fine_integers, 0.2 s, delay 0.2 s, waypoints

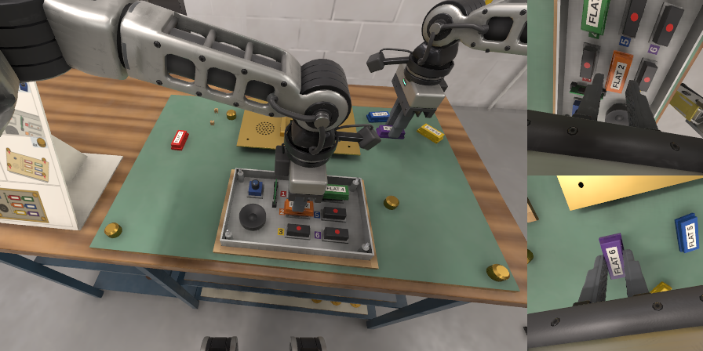R 518 -281 83, 0 0 -100, 100 -9 0, 21. L 347 -62 73, 0 0 -100, -100 7 0, 29. Base. Head 0 53. Camera 114 0 448, 60 0 -80, 0 -100 0
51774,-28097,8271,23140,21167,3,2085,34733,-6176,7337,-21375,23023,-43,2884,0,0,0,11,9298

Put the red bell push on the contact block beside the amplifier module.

47448,-25162,8978,15622,27216,-19,21,39130,-234,8539,-24926,19115,-44,3184,3,6,14,97,9267
